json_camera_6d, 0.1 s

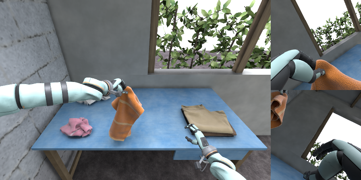R 271 225 680, -38 2 93, 0 -100 3, 40, tips 12 13 104, 18 66 105, 4 66 105. L -50 9 629, 44 53 73, -12 83 -54, 0, tips 22 -37 103, 17 -49 106, 7 -44 104. Base. Head 0 32. Camera 1533, 0 -84 -54
{"right": {"position": [0.271, 0.225, 0.680], "rotation": [-0.926, -0.013, -0.377, 0.003, -1.000, 0.027], "gripper": 0.040, "thumb": [0.012, 0.013, 0.104], "index": [0.018, 0.066, 0.105], "middle": [0.004, 0.066, 0.105]}, "left": {"position": [-0.050, 0.009, 0.629], "rotation": [0.891, -0.151, -0.427, -0.117, 0.834, -0.539], "gripper": 0.000, "thumb": [0.022, -0.037, 0.103], "index": [0.017, -0.049, 0.106], "middle": [0.007, -0.044, 0.104]}, "base": [0.000, 0.000, 0.000], "head": [0.001, 0.550]}

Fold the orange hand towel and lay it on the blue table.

{"right": {"position": [0.271, 0.225, 0.680], "rotation": [-0.926, -0.012, -0.377, 0.002, -1.000, 0.027], "gripper": 0.040, "thumb": [0.012, 0.013, 0.104], "index": [0.018, 0.066, 0.105], "middle": [0.004, 0.066, 0.105]}, "left": {"position": [-0.058, -0.023, 0.625], "rotation": [0.918, -0.075, -0.389, -0.122, 0.882, -0.456], "gripper": 0.000, "thumb": [0.020, -0.071, 0.079], "index": [0.016, -0.018, 0.088], "middle": [0.004, -0.033, 0.097]}, "base": [0.000, 0.000, 0.001], "head": [0.003, 0.551]}
